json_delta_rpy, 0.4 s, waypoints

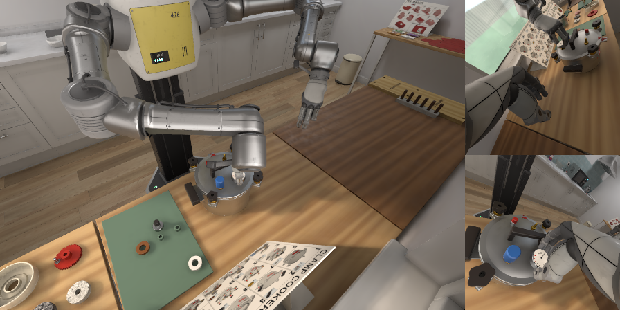R 624 -47 168, 0 1 -100, -78 62 0, 43, tips 14 21 134, 25 80 135, 7 80 135, -11 43 71. L 603 272 231, 0 0 -100, -57 82 0, 32, tips 15 -27 135, 26 -74 136, 7 -75 136, -11 -43 71. Base. Camera 956 -342 703, -55 44 -71, 61 79 2

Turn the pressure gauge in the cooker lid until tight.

{"right": {"position": {"x": -1.1, "y": 0.5, "z": 0.4}, "rotation": {"roll": -0.6, "pitch": 0.4, "yaw": 5.2}, "grip": 0.26, "thumb": {"thumb_x": -0.1, "thumb_y": 6.4, "thumb_z": -0.9}, "index": {"index_x": 0.1, "index_y": -3.7, "index_z": -0.8}, "middle": {"middle_x": 0.0, "middle_y": -4.1, "middle_z": -0.9}, "ring": {"ring_x": 0.0, "ring_y": 0.0, "ring_z": -1.0}}, "left": {"position": {"x": -0.7, "y": -0.5, "z": 0.6}, "grip": 0.30, "thumb": {"thumb_x": -0.1, "thumb_y": -0.1, "thumb_z": 0.0}, "middle": {"middle_x": 0.0, "middle_y": 0.1, "middle_z": 0.0}, "ring": {"ring_x": 0.0, "ring_y": 0.0, "ring_z": 0.1}}, "base": {"forward": -0.1, "left": -0.1, "turn_left": 0.0}}
